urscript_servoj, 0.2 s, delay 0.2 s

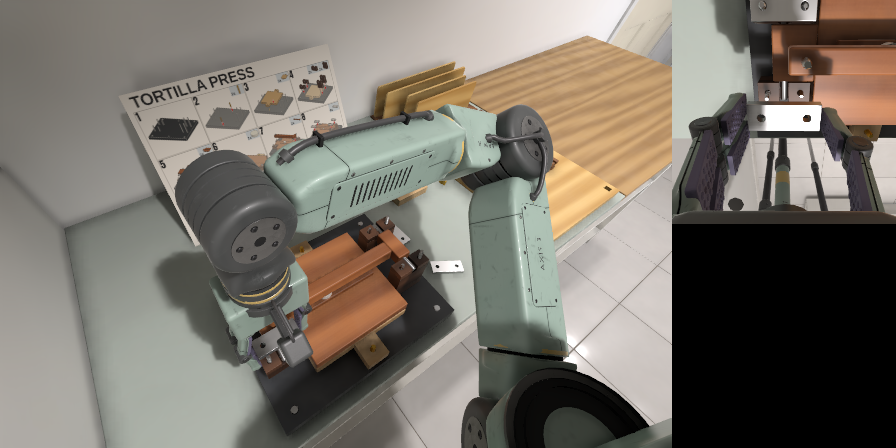R joints 22 113 -58 124 128 -100 94, 431 242 1016, -1 0 -100, 31 -95 0, 63. Torso joints 598. Base. Camera 261 218 1444, 60 -19 -78, -26 -96 3
servoj([0.3858, 1.9792, -1.0191, 2.1583, 2.2305, -1.7492, 1.6380])
rq_move(121)
set_torso([0.598])
set_base([0.000, 0.000, 0.0000])

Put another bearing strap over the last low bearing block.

servoj([0.3862, 1.9667, -1.0323, 2.1745, 2.2150, -1.7381, 1.6331])
rq_move(141)
